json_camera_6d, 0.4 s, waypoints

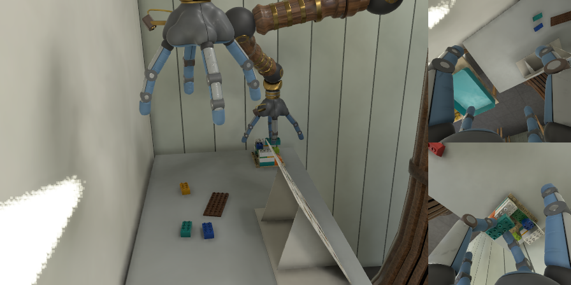R 247 -17 1769, 5 93 36, -1 -36 93, 25, tips 0 -22 178, 121 0 176, 0 23 178, -120 0 175. L -24 -83 809, 5 93 37, -28 -34 90, 195, tips 0 110 179, 110 0 179, 0 -110 179, -110 0 179. Camera 769, -5 -93 -37
{"right": {"position": [0.247, -0.017, 1.769], "rotation": [-0.999, 0.049, 0.010, -0.009, -0.362, 0.932], "gripper": 0.025, "thumb": [0.000, -0.022, 0.178], "index": [0.121, 0.000, 0.176], "middle": [0.000, 0.023, 0.178], "ring": [-0.120, 0.000, 0.175]}, "left": {"position": [-0.024, -0.083, 0.809], "rotation": [-0.957, 0.147, -0.249, -0.285, -0.339, 0.897], "gripper": 0.195, "thumb": [0.000, 0.110, 0.179], "index": [0.110, 0.000, 0.179], "middle": [0.000, -0.110, 0.179], "ring": [-0.110, 0.000, 0.179]}}

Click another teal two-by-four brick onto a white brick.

{"right": {"position": [0.222, -0.044, 1.859], "rotation": [-0.994, 0.082, -0.075, -0.099, -0.359, 0.928], "gripper": 0.011, "thumb": [0.000, -0.003, 0.167], "index": [0.117, 0.000, 0.177], "middle": [0.000, -0.005, 0.161], "ring": [-0.115, 0.000, 0.177]}, "left": {"position": [-0.024, -0.083, 0.810], "rotation": [-0.957, 0.147, -0.248, -0.285, -0.338, 0.897], "gripper": 0.195, "thumb": [0.000, 0.110, 0.179], "index": [0.110, 0.000, 0.179], "middle": [0.000, -0.110, 0.179], "ring": [-0.110, 0.000, 0.179]}}
